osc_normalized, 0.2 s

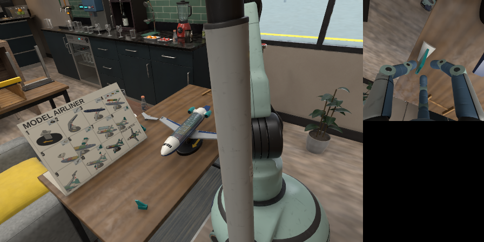R 208 -421 116, -7 -1 -100, 100 -2 -7, 34, tips 0 -25 147, 22 12 147, -21 12 146. Base. Camera -158 463 631, 52 -66 -54, -80 -60 -5

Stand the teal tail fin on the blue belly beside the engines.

[0.004, 0.021, -0.072, 0.000, 0.000, 0.000, 0.52, 0.000, 0.000, 0.000, 0.000, 0.000, 0.000, 0.000, 0.000, 0.000, 0.000, 0.000, 0.000]
